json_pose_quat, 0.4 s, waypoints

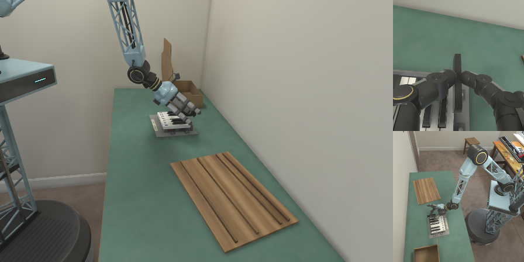R 687 409 118, 71 31 -63, 48 -87 12, 4, tips 0 -15 175, 30 98 176, 0 12 177, -30 98 176. Base. Camera 879 -593 555, -12 87 -47, 98 18 10
{"arm": {"position": [0.687, 0.409, 0.118], "rotation": [0.055, -0.868, -0.249, -0.426], "gripper": 0.004, "thumb": [0.000, -0.015, 0.175], "index": [0.030, 0.098, 0.176], "middle": [0.000, 0.012, 0.177], "ring": [-0.030, 0.098, 0.176]}, "base": [0.000, 0.000, 0.000]}

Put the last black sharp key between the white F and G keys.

{"arm": {"position": [0.636, 0.457, 0.092], "rotation": [0.053, -0.874, -0.229, -0.426], "gripper": 0.000, "thumb": [0.000, 0.003, 0.167], "middle": [0.000, -0.015, 0.164]}}
